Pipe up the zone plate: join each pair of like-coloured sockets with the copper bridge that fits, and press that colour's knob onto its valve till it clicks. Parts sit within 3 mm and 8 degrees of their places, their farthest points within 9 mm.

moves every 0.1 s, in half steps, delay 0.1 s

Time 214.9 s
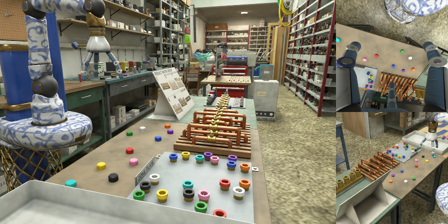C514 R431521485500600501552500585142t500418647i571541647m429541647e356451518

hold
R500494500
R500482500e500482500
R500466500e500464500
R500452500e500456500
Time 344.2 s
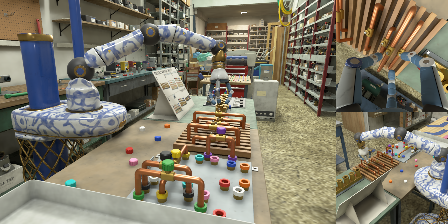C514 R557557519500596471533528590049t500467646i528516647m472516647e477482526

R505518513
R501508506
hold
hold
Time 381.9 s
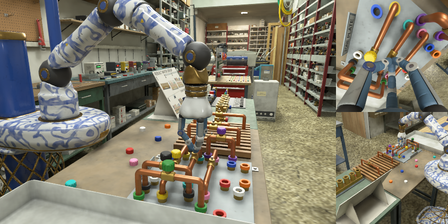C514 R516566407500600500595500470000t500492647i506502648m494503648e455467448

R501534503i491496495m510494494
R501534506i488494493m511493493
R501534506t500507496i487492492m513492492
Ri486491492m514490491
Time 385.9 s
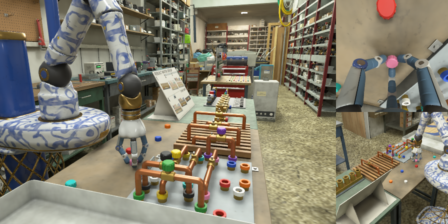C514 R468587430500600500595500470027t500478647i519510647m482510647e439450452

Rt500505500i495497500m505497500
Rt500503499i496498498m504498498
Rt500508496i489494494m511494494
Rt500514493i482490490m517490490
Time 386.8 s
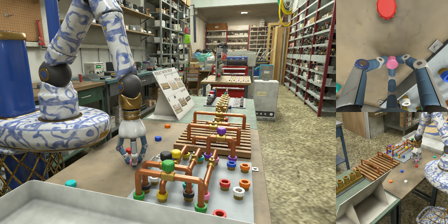C514 R468587430500600500595500470020t500482646i516509646m485509646e440450452

R500478500e490488515
R502464501e481482521
R507454497e474478521
R517442490e471478521
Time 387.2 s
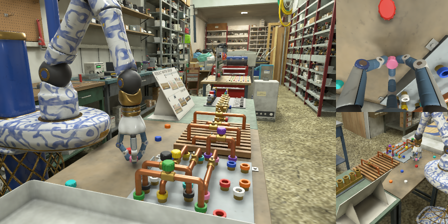C514 R468582430500600500595500470021t500481646i516509646m485509646e435447456

R529436483
R545438477
R559446471
R574456464
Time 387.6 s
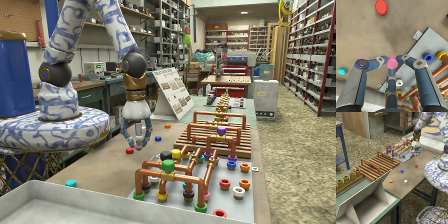C514 R474570427500600500595500470021t500481646i516509646m485509646e432444458

R583464460
R588472457
R591480456
R592486454
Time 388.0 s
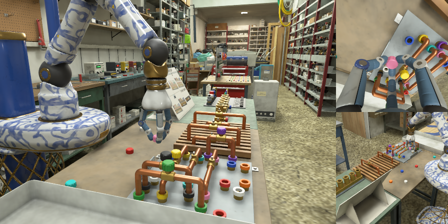C514 R494562418500600501595500470021t500481646i516509646m485509646e441451455

R592488454
R591490456498500499500
R590492458
R582496462
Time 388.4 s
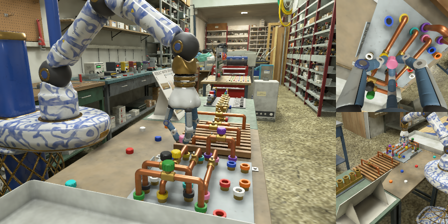C514 R513559408499600501595501470021t500481646i516509646m485509646e453464448

R569500467
R546506476
R527508485
R513504495
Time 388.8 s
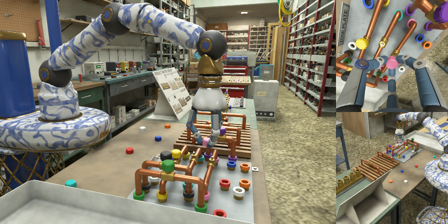C514 R526560402499600501595501470021t500481646i516509646m485509646e460476443

hold
hold
hold
hold
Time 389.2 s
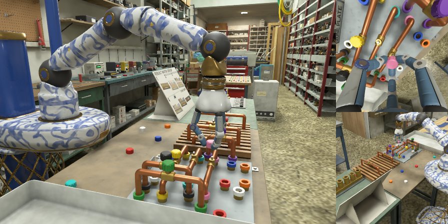C514 R527560401500600500595500470021t500481646i516509646m485509646e460476443

hold
hold
R501502498501500503500
R502508497501500506500
R506520495503500507500
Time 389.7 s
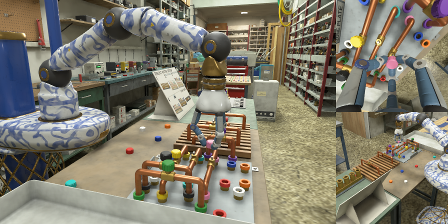C514 R527561401499600501595501470021t500481646i516509646m485509646e460477443

R506530495504500508500
R505528496
R503522499
R499516502
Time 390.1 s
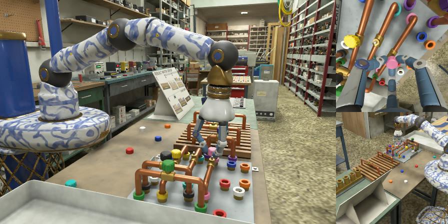C514 R528566400495600503595506470021t500481646i516509646m485509646e463485440

R499512502
R500510500
R500510500
hold
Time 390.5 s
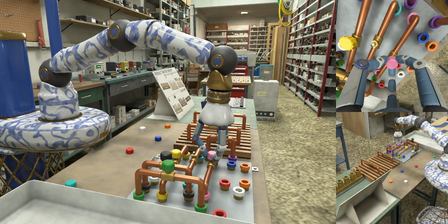C514 R528569401495600503595506470021t500481646i516509646m485509646e463486440

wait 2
Rt500511495i485492492m513492493
Rt500504499i495497498m505497498
Rt500499500i501500500m499500500
Rt500499500i501501500m499501500
Rt500498500i501501500m499501500
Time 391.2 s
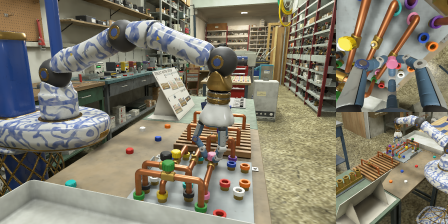C514 R528569401495600503595506470025t500479647i518510647m483510646e464486440

Rt500498500i501501500m498501500
Rt500494500i505503500m495503500
Rt500495500m495503500
Rm496502500
hold
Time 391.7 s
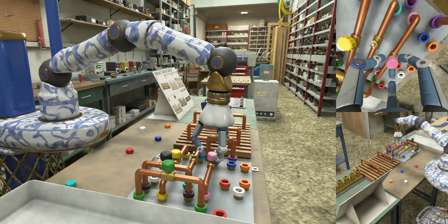C514 R528569401495600503595506470035t500474647i522512647m479512646e464486440

R500496500t500503500i497499500m502498500
R501482498t500505500i495498500m504498500
R501470498t500505500m504498500
R497472501t500505500i495497500m504498500
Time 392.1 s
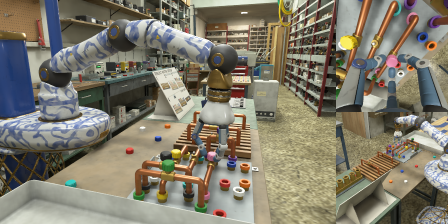C514 R528566400495600502595506470028t500478647i519511647m481511647e463485440

R496482502t500505500i495497500m504497500
R497492501t500505500i495497500m504497500
Rt500505500i495497500m504497500
Rt500505500i495497500m505498500
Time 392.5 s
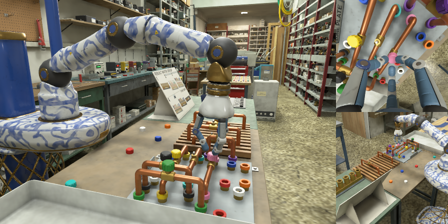C514 R528564401495600503595506470017t500484647i514508647m485508647e463484441

Rt500505500i495497500m505498500
Rt500505500i495497500m505498500
Rt500505500i495497500m505497500
R500498500t500505500i495497500m505497500
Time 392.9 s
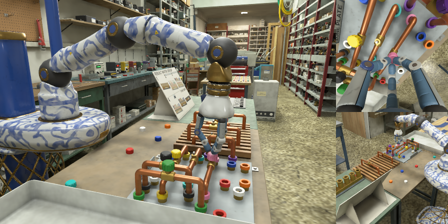C514 R528564401495600503595506470004t500491647i508505647m491506647e463484441

Rt500505500i496497500m505497500
R500500500t500505497i492495495m507496496
R502504501t500505497i492495495m506496496
R502508501t500506498i493496496m506496497
